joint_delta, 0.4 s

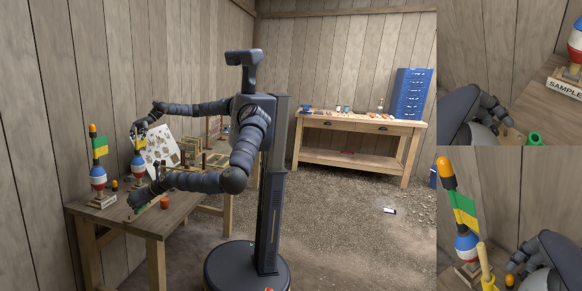R joints 70 50 -67 105 -122 53 -103, 615 -122 1058, 10 59 -80, 99 -13 3, 20, tips 16 23 124, 15 71 125, 6 44 72, -10 40 62, -22 40 56. L joints 40 55 -65 101 25 -34 98, 582 202 843, 21 -58 -79, -94 -34 0, 16, tips 15 -25 124, 16 -69 124, 6 -44 73, -10 -40 65, -21 -39 59. Torso joints 719. Base. Camera 376 1264 1428, -14 -95 -29, -99 14 2

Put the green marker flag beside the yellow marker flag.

R493591529463663454339501t500499500i500500500m500500503r500500503l500500502 L500500500500500499500504t500503501i499497501m500500501r500500501l500500501 B500500500
